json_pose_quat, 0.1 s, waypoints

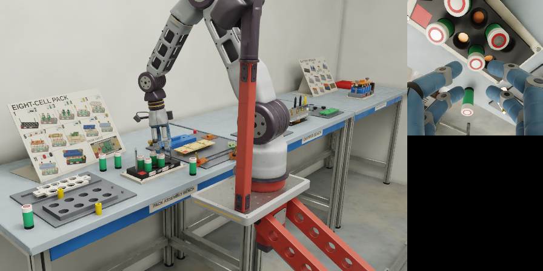R 669 38 959, -12 -9 -99, 66 -75 -2, 30, tips 18 -23 146, 18 23 146, -18 22 146, -18 -22 146. Base. Camera -374 989 1430, 64 -72 -29, -74 -67 1
{"arm": {"position": [0.669, 0.038, 0.959], "rotation": [0.018, 0.934, 0.350, -0.073], "gripper": 0.030, "thumb": [0.018, -0.023, 0.146], "index": [0.018, 0.023, 0.146], "middle": [-0.018, 0.022, 0.146], "ring": [-0.018, -0.022, 0.146]}, "base": [0.000, 0.000, 0.000]}

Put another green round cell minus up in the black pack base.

{"arm": {"position": [0.707, 0.068, 0.972], "rotation": [-0.058, 0.911, 0.409, -0.006], "gripper": 0.031, "thumb": [0.018, -0.025, 0.146], "index": [0.018, 0.025, 0.146], "middle": [-0.018, 0.025, 0.146], "ring": [-0.018, -0.025, 0.146]}, "base": [0.000, 0.001, 0.000]}
